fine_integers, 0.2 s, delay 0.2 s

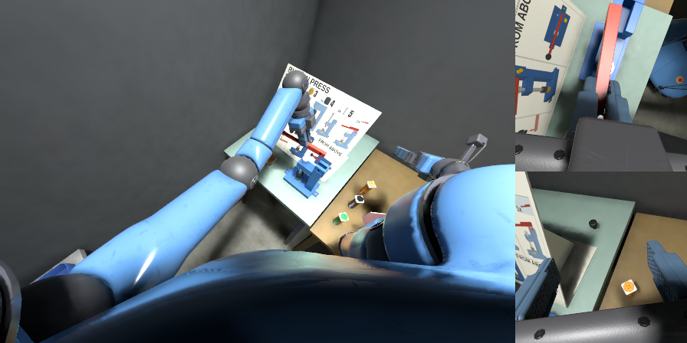R 344 -578 331, 75 -31 -58, -43 -90 -8, 94. L 506 -270 276, -26 -29 -92, -70 72 -3, 13. Base. Camera 97 -12 800, 50 -9 -86, -17 -99 0
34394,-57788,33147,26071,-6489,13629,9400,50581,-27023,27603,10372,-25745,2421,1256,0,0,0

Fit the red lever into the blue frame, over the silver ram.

34364,-57742,33179,26069,-6482,13636,9400,47999,-28684,24655,8293,-25705,1806,0,-11,-12,-1
